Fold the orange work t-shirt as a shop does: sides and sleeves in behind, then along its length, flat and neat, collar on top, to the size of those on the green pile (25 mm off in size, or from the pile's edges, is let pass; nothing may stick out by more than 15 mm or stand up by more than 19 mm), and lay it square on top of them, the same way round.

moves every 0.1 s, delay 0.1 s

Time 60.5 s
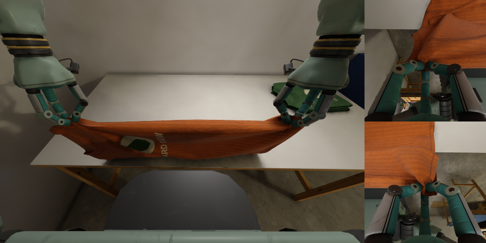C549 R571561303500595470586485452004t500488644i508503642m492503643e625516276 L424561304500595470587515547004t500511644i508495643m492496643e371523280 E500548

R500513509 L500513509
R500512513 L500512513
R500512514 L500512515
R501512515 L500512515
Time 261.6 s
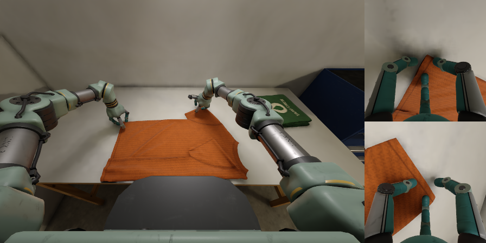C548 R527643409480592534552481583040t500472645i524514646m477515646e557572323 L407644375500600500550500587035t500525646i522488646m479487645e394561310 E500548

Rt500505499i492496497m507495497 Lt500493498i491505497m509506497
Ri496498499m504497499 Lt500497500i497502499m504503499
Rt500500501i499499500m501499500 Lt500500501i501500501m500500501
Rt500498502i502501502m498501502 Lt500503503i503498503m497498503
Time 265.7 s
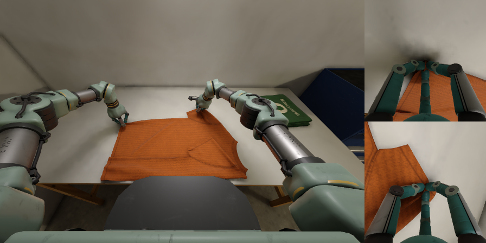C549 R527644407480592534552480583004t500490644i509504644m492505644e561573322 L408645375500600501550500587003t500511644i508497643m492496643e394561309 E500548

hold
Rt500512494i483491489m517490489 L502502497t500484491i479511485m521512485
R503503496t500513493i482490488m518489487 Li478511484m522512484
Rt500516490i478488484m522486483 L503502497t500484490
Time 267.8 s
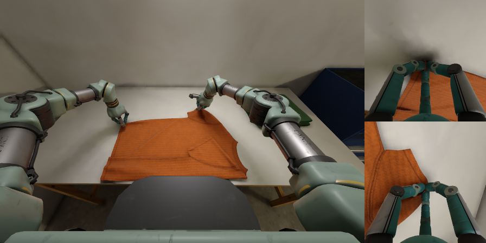C549 R528638404481592534552481583002t500491644i508504644m492505644e569568321 L409643373500600500550500587002t500510643i507497643m493496643e393559308 E500548

R502477490 L501490496
R502476489 L501490496
R501476488499500499500 L501489495
R501476487499501499500 L501489494
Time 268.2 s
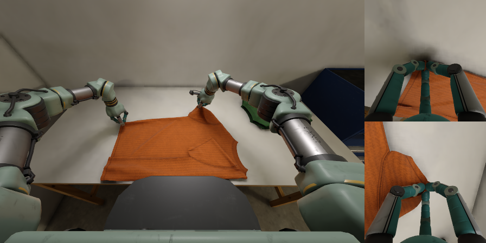C549 R528631402481592533552481583002t500491644i508504644m492505644e573563321 L409640372500600500550500587002t500510643i507497643m493496643e392557307 E500548

R501476485498502499500 L501489493501500500500
R502476483 L501489493
R502475482498502499500 L501489493502500500500
R502475480498502499500 L502489492502500500500
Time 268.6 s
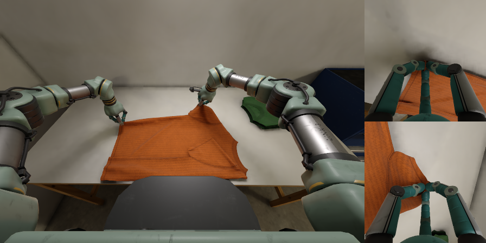C549 R528624398482593532553482583002t500491644i508504644m492505644e578557320 L409637371500600501550500587002t500510643i507497643m493496643e389555306 E500548

R502476479499503499500 L501489491503500500500
R502477478499503499500 L501489491
R503479477 L501489491502500500500
R502481476498502499500 L501490491502500500500
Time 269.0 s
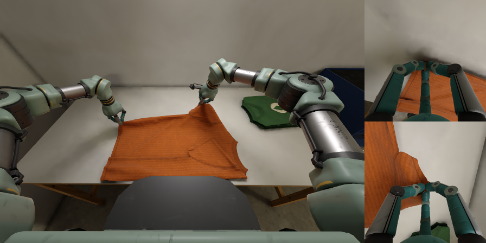C549 R528616391484594531555482582002t500491644i508504644m492505644e583551319 L409634368500600503550497587002t500510643i507497643m493496643e386553303 E500548

R503483476498502499500 L501491490502500500500
R502485476498503499500 L501492490502500500500
R502486476498503499500 L501492490503500500500
R502487475498503499500 L502493490503500500500
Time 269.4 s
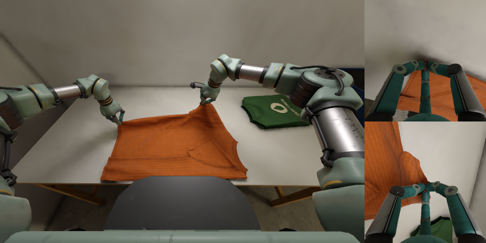C549 R529610384486594530557483581002t500491644i508504644m492505644e588546317 L409632366500600506550495587002t500510643i507497643m493496643e382551300 E500548

R502488475 L501494490503500500500
R502489475499503499500 L501494490503500500500
R502490475499503499500 L501494489503500500500
R502491475499503499500e506497497 L501495489503500500500
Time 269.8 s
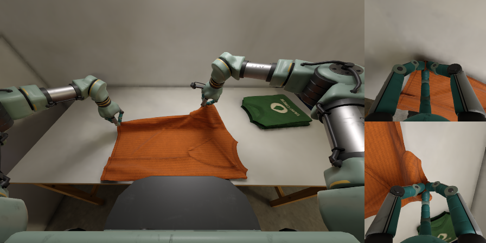C549 R529607376488595529559484579002t500491644i508504644m492505644e591542315 L409630363500600509550492586002t500510643i507497643m493496643e379550297 E500548

R502491476499503499500 L501495490503500500500
R502493476498503499500 L501495490503500500500
R502493476 L501495490503500500500
R502494476499502499500 L501496490503500500500
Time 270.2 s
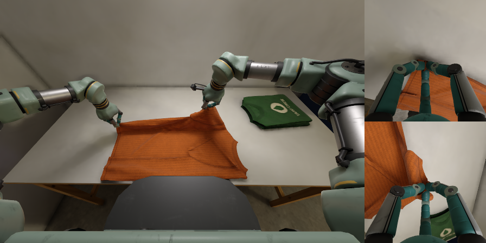C549 R530604369490595528562484577002t500491644i508504644m492506644e595540313 L409629360500599512550489586002t500510643i507497643m493496643e376550294 E500548

R502495477499502499500 L501497490
R502496478499502499500 L501497491502500500500
R502497480499502500500 L501497491502500500500
R502498482499502500500 L501498492502500500500
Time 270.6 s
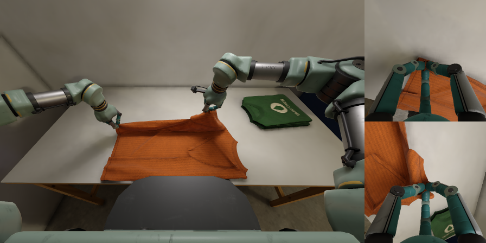C549 R530603361492596527563484576002t500491644i508504644m492506644e597538312 L409628358500599515550487586002t500510643i507497643m493496643e374549291 E500548

R501498487
L501498496501500500500
hold
hold
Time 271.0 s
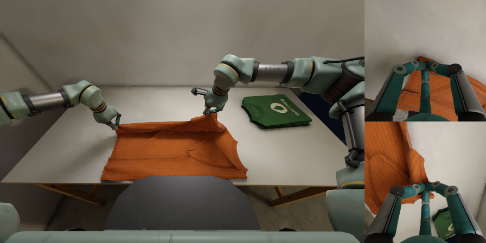C549 R530603357492596527565484575002t500491644i508504644m492506644e598538311 L409628356500599517550485585002t500510643i507497643m493496643e372550289 E500548

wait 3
R501498499 L501498499
R501497499 L501496499
hold
R501497499
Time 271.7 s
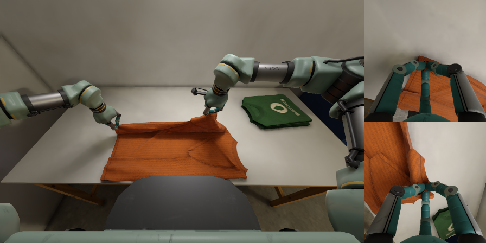C549 R530602357492596526565485575002t500491644i508504644m492506644e598538311 L409627356500599517550485585002t500510643i507497643m493496643e372549289 E500548

hold
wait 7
R501499498
R501499494500501500500 L501498498501500500500
R501500490 L501499496
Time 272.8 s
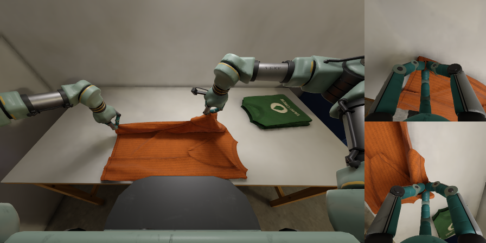C549 R530602357492596526565485575002t500491644i508504644m492506644e598537311 L410627356500599517550485585002t500510643i507497643m493496643e372549289 E500548

R502501487500502500500 L501499495502500500500
R502502485500502500500 L500500494502500500500
R502502484500503500500 L500500494503500500500
R501503483 L500501494
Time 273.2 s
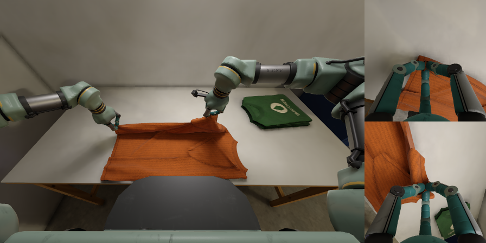C549 R531603353493596527566485573002t500491644i508504644m492506644e599537310 L410627355500598519550484585002t500510643i507497643m493496643e371550288 E500548

R501504483500503500500 L501501494503500500500
R501505482500503500500 L501501494
R502506482500503500500 L501501494503500500500
R502506482500503500500 L501501494503500500500
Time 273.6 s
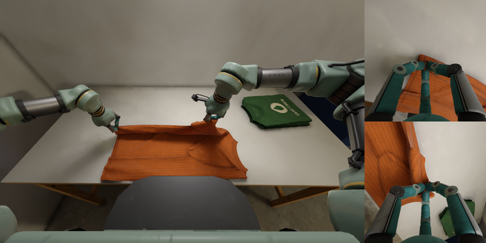C549 R531604348494596527569484571002t500491644i508504644m492506644e601538310 L409628353500598522550481585002t500510643i507497643m493496643e370550285 E500548

R501507482500503500500 L501502494503500500500
R501508482500503500500 L500502494503500500500
R501509483500503500500 L500502494503500500500
R501510483500503500500 L500502494
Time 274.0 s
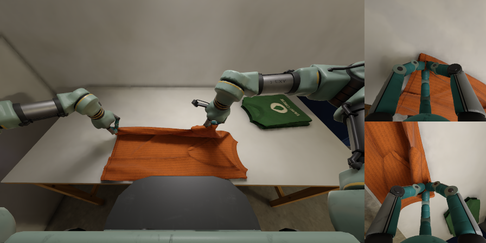C549 R531607342495596527571484569002t500491644i508504644m492506644e601539309 L409629352500597525550478584002t500510643i507497643m493496643e368551283 E500548

R501511483500503500500 L501503494503500501500
R501513483500503500500 L501503494
R502514484500504500500 L501504494503500500500
R501515484 L501504495503500500500
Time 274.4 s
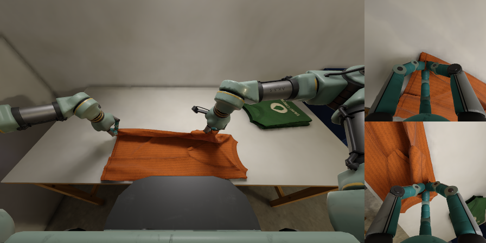C549 R531611337496596527573484566002t500491644i508504644m492506644e602541309 L409631350500596528550476583002t500510643i507497643m493496643e367552282 E500548

R501516485500503500500 L501504495503500500500
R501516486500503500500 L501504495503500500500e499500499
R501516487500503500500 L501504495e499500498
R501516488500503500500 L501504496503500500500
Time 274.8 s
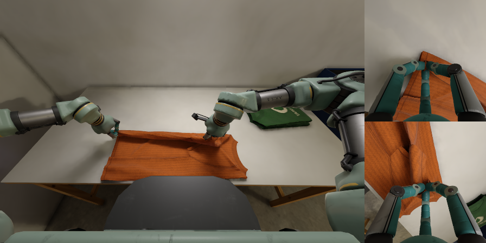C549 R531617333497596527576484563002t500491644i508504644m492506644e602545310 L409633349500595531550473582002t500510643i507497643m493496643e366553280 E500548

R501516489500503500500 L500504496
R501516489500503500500 L500504496502500500500
R500515491500503500500 L501504496502500500500
R500515491 L501503497502500500500
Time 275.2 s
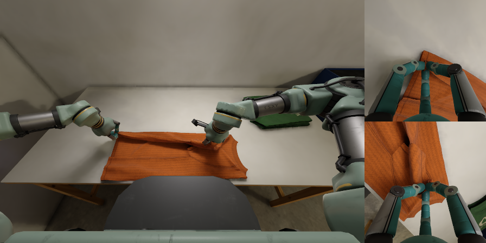C549 R531622329498596528578484561002t500491644i508504644m492506644e601549311 L409634348500594533550471582002t500510643i507497643m493496643e365554279 E500548

R500515492500502500500 L501503497502500500500
R501514493500502500500 L501503498502500500500
R501514493500502500500 L501503498502500500500
R501513494500502500500 L501503498502500500500
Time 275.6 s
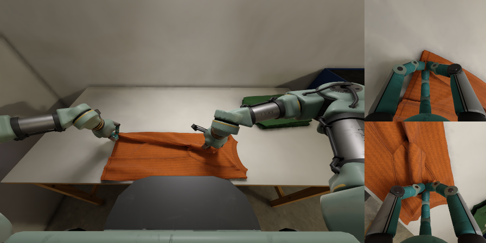C549 R531628327499596527579484559002t500491644i508504644m492506644e600553311 L409636348500594535550469581002t500510643i507497643m493496643e365555278 E500548

R501513495500502500500 L501503498502500500500
R501511496500502500500 L501502498
R501507497
R501503498
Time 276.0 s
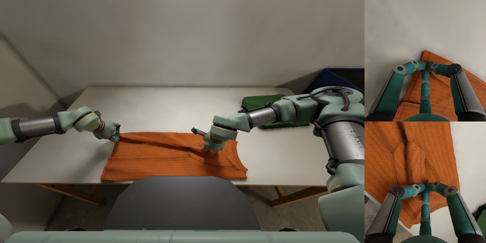C549 R531632326500596527581484557002t500491644i508504644m492506644e599556312 L409637347500593537550468580002t500510643i507497643m493496643e365556278 E500548

hold
hold
hold
R500492501 L500497499
R500485503500499500500 L500496500
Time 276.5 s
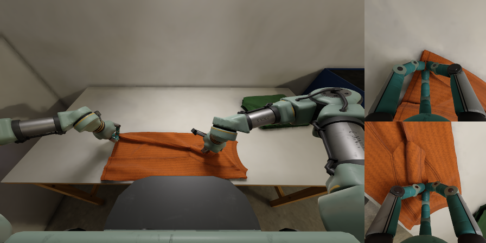C549 R531633326500596527581484557002t500491644i508504644m492506644e599557312 L409637347500593537550468580002t500510643i507497643m493496643e365556278 E500548

R501478506501498500500 L500494501499500500500
R501475508501497500500 L501493502498500500500
R501474510500497500500 L501492503
R501473512500497501500 L501491503498500501500
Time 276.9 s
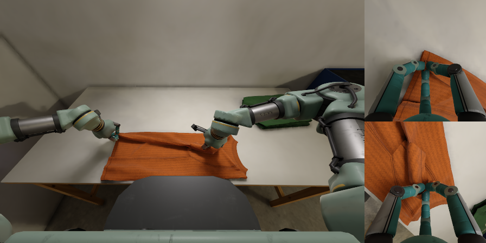C549 R531626328499596528579484559002t500491644i508504644m492506644e600553312 L409636348500593536550469581002t500510643i507497643m493496643e365555278 E500548

R501473514500497501500 L501492503497500501500
R501473516500497500500 L501492503497500500500
R501474518500497500500 L501492503497500500500
R501474520500496500500 L501491504497500500500
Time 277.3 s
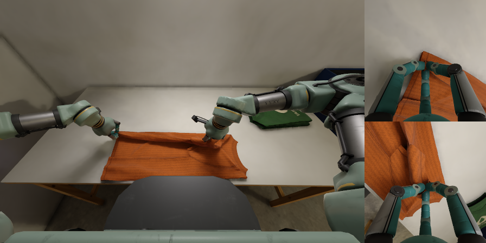C549 R531618333498596528577484561002t500491644i508504644m492506644e601547311 L409634349500594533550472582002t500510643i507497643m493496643e366554280 E500548

R500475523500496500500 L501492505497500500500
R500475525500495500500 L501492505497500500500
R500477528500495500500 L501493505497500500500
R500480529500495500500 L501493506497500500500
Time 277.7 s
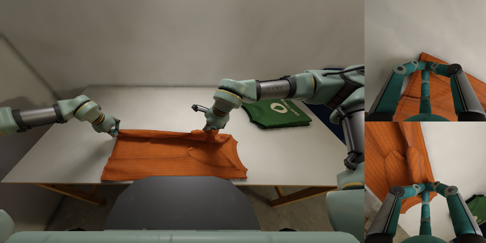C549 R531610341497596527574484565002t500491644i508504644m492506644e601541310 L409632351500596529550475583002t500510643i507497643m493496643e367553281 E500548

R500486530501495500500 L501493506497500500500
R500491530501495500500 L501493506497499500500
R500496529501495500500 L501493505497500500500
R500498528500495500500 L501494505497500500500
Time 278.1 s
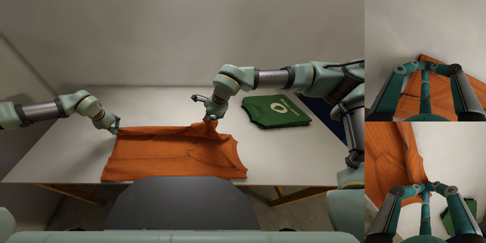C549 R531606351495596527570484569002t500491644i508504644m492506644e599539310 L409630353500597526550477584002t500510643i507497643m493496643e368551284 E500548

R500500526500495500500 L501494505497500500500
R500501525500496501500 L501495505497500500500
R501502523501496500500 L501495505497500501500
R501502520501497500500 L501496504
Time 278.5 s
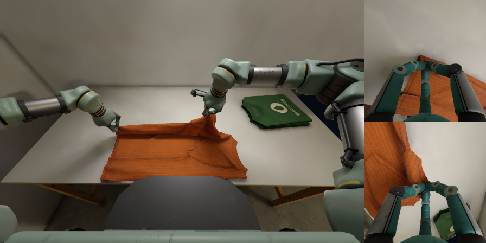C549 R531606360493596526567484573002t500491644i508504644m492506644e597539312 L410629355500597522550480584002t500510643i507497643m493496643e370550286 E500548

R501502510501498500500 L501497501
R501502498501500500500 L501499498501500500500
R501502489501501500500 L501500496
R502502484501502500500 L500500494502500500500
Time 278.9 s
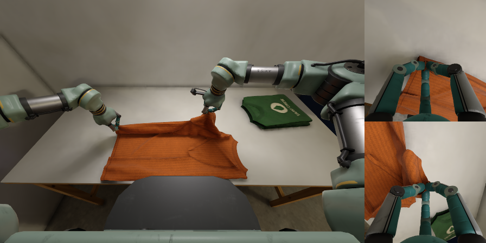C549 R531607363493596527565484574002t500491644i508504644m492506644e595540313 L410629355500598521550482585002t500510643i507497643m493496643e371550287 E500548

R502503482501503500500 L500500493502500500500
R502505481501503500500 L500501493503500500500
R502506480501503500500 L501502494503500500500
R502507480501503500500 L501502494503500500500
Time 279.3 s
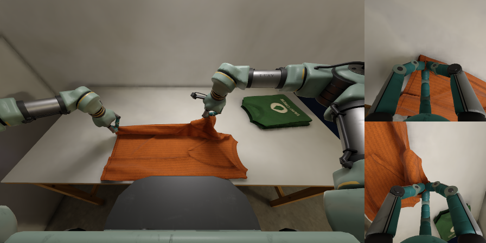C549 R531609358494596529567483572002t500491644i508504644m492506644e597541312 L409629354500597524550479584002t500510643i507497643m493496643e369551285 E500548

R502507480501503500500 L501502494503500500500
R502508480501504500500 L500502493503500500500
R502509481501504500500 L501502493503500500500
R502510481502504500500 L501503494503500500500
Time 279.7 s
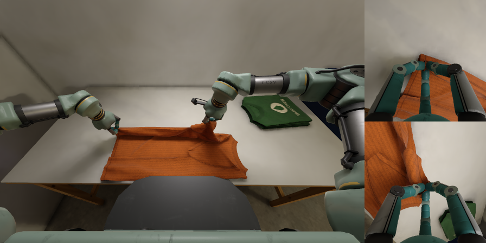C549 R531612352495595530570482569002t500491644i508504644m492506644e599542311 L409631352500596527550477583002t500510643i507497643m493496643e368552283 E500548

R502512481502504500500 L501503494503500500500
R502513481502504501500 L501503495503500500500
R502515482501504501500 L500503495503500500500
R502516483501504501500 L501504495503500500500
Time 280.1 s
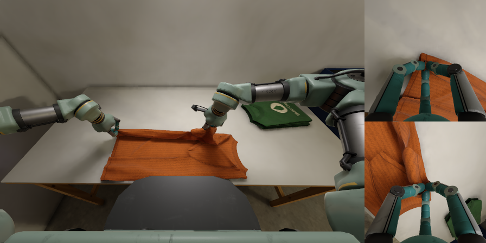C549 R532616346496595532573481565002t500491644i508504644m492506644e601544311 L409632351500595530550474583002t500510643i507497643m493496643e367553281 E500548

R502517485501504500500 L501504495
R502517486502504500500 L501504495502500500500
R501517487502504500500 L501504495502500500500
R502517489502504501500 L500504495503500500500
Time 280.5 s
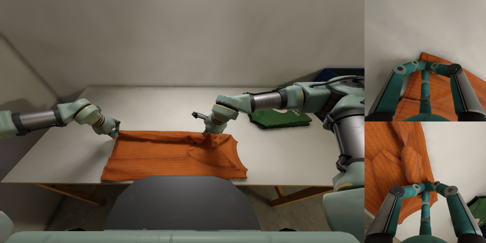C549 R532622342497594534576480562002t500491644i508504644m492506644e601548311 L409634350500594533550472582002t500510643i507497643m493496643e366554280 E500548

R501517490502503500500 L501504496
R502516491502503500500 L501504496502500500500
R501515492502503500500 L501504497502500500500
R502515493501503500500 L501504497
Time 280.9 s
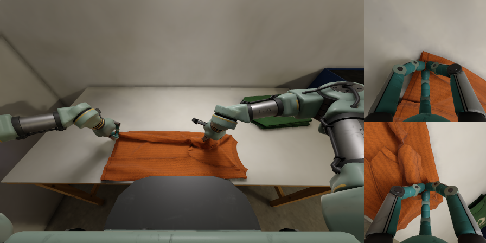C549 R532627339499593536579479558002t500491644i508504644m492506644e600552311 L409636349500594535550470581002t500510643i507497643m493496643e365555279 E500548

R501514495501503500500 L501503497502500500500
R501513496501503500500 L501503497
R501509497
hold
